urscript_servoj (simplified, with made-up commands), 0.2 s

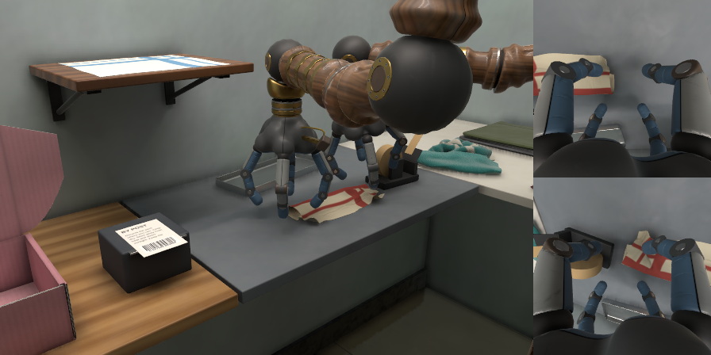R joints -18 2 -17 93 -16 -102 -21, 482 -62 65, 5 -30 -95, 60 77 -22, 100, tips 0 -60 179, 60 0 179, 0 60 179, -60 0 179. L joints -70 -13 51 102 10 -94 -25, 477 192 52, 0 0 -100, -70 71 0, 100, tips 0 60 179, 59 0 179, 0 -60 179, -60 0 179. Torso joints 612. Base. Camera -232 771 432, 75 -56 -34, -60 -80 -1
right: servoj([-0.3077, 0.0284, -0.2996, 1.6182, -0.2785, -1.7744, -0.3699])
right: rq_move(124)
right: set_thumb([0.000, -0.060, 0.179])
right: set_index([0.060, 0.000, 0.179])
right: set_middle([0.000, 0.060, 0.179])
right: set_ring([-0.060, 0.000, 0.179])
left: servoj([-1.2203, -0.2320, 0.8973, 1.7820, 0.1771, -1.6357, -0.4422])
left: rq_move(125)
left: set_thumb([0.000, 0.060, 0.179])
left: set_index([0.059, 0.000, 0.179])
left: set_middle([0.000, -0.060, 0.179])
left: set_ring([-0.060, 0.000, 0.179])
set_torso([0.612])
set_base([0.000, 0.000, 0.0000])

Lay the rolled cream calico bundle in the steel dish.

right: servoj([-0.3076, 0.0275, -0.2997, 1.6172, -0.2805, -1.7720, -0.3695])
right: rq_move(126)
right: set_thumb([0.000, -0.058, 0.179])
right: set_index([0.059, 0.000, 0.179])
right: set_middle([0.000, 0.058, 0.179])
right: set_ring([-0.059, 0.000, 0.179])
left: servoj([-1.2195, -0.2326, 0.8965, 1.7816, 0.1776, -1.6347, -0.4420])
left: rq_move(126)
left: set_thumb([0.000, 0.058, 0.179])
left: set_index([0.057, 0.000, 0.179])
left: set_middle([0.000, -0.058, 0.179])
left: set_ring([-0.058, 0.000, 0.179])
set_base([0.000, 0.000, 0.0001])
